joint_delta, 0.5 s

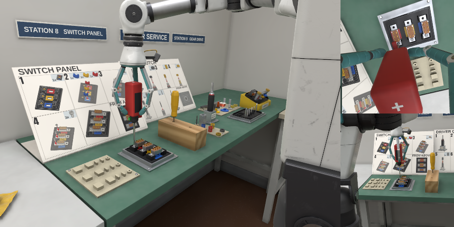R joints 109 47 -117 97 -80 75 101, 524 -197 157, 1 0 -100, -57 82 -1, 42, tips 0 -29 199, 24 12 198, -23 13 199. Torso joints 378. Camera 32 340 377, 52 -80 -30, -83 -55 4

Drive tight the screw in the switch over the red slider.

R497500498500498496505485t500524493i474482490m526482489
